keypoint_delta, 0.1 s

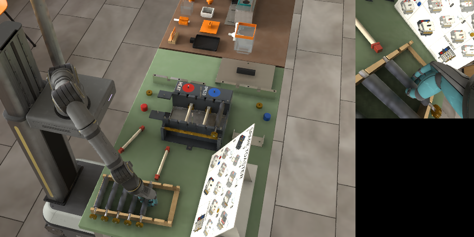R -164 1429 786, -21 98 4, 96 21 -18, 17, tips 12 24 104, 17 53 106, 3 54 105. Base. Camera 1458, -2 77 64, 100 3 0

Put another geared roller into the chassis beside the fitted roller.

R500495500514502497485496503t501516495i499487496m500494498
